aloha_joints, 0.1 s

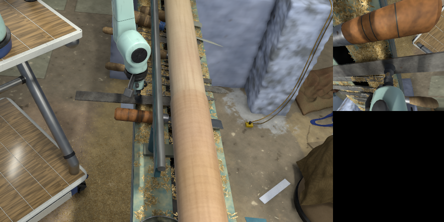R joints -47 48 -1 125 -23 -2 -66, 638 240 16, 11 11 -99, -70 -70 -15, 0. Camera 1231 -438 858, -41 59 -70, 73 67 13
[-0.825, 0.841, -0.024, 2.174, -0.394, -0.032, -1.153, 0.00]

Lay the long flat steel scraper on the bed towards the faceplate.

[-0.815, 0.804, -0.013, 2.187, -0.398, -0.011, -1.152, 0.00]
